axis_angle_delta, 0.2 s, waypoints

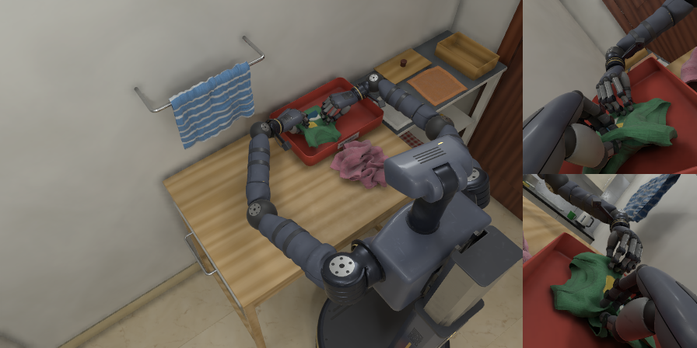R 646 -209 852, 10 57 -82, 14 81 58, 5, tips 14 39 123, 23 58 125, 4 60 126, -13 59 121, -28 61 109. L 655 -88 888, 6 -49 -87, -11 86 -50, 6, tips 16 -38 123, 21 -59 125, 4 -59 125, -12 -59 121, -28 -60 109. Base. Camera -200 557 2099, 52 -27 -81, -55 -83 -8

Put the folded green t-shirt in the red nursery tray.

right position: 0.0 0.0 0.1; gripper: 2.1; thumb: 0.2 -1.2 0.1; index: -0.3 0.8 0.0; middle: 0.1 0.3 -0.1; ring: 0.1 0.4 0.0; little: 0.0 0.4 0.0
left position: 0.0 0.1 0.2; gripper: 2.0; thumb: -0.1 1.0 0.1; index: 0.0 -0.5 0.0; middle: 0.0 -0.4 0.1; ring: 0.0 -0.5 0.0; little: 0.1 -0.6 0.0
base: 0.0 0.0 0.0
